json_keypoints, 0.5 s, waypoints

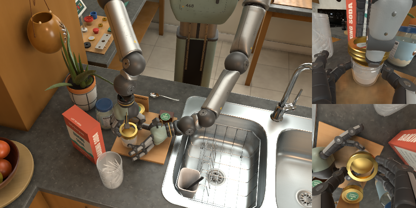R 669 -250 105, 1 -3 -100, 29 -96 3, 66, tips 0 -46 145, 23 33 147, 0 38 147, -23 30 146. L 673 -240 42, 28 -95 -16, -96 -29 1, 52, tips 0 41 144, 23 -83 143, 0 -29 146, -23 -81 144. Base. Camera 1390 -50 1062, -67 -8 -74, -13 99 0
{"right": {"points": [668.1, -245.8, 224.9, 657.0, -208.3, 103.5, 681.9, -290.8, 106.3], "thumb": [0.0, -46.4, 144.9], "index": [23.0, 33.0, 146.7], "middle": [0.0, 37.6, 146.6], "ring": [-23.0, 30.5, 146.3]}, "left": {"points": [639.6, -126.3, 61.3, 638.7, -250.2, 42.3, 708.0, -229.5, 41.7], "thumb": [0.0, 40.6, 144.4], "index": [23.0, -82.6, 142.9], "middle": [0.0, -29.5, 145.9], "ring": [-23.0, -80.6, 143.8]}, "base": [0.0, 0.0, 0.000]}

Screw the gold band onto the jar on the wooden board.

{"right": {"points": [666.0, -244.0, 204.5, 657.2, -214.1, 83.5, 677.5, -281.2, 85.7], "thumb": [0.0, -22.9, 142.0], "index": [23.0, 21.7, 144.7], "middle": [0.0, 21.5, 143.6], "ring": [-23.0, 21.4, 144.4]}, "left": {"points": [639.7, -126.5, 61.6, 645.8, -248.3, 42.5, 701.1, -231.7, 42.1], "thumb": [0.0, 8.5, 135.7], "index": [23.0, -77.8, 144.9], "middle": [0.0, 13.8, 125.9], "ring": [-23.0, -77.7, 145.4]}, "base": [-0.1, -0.1, 0.000]}
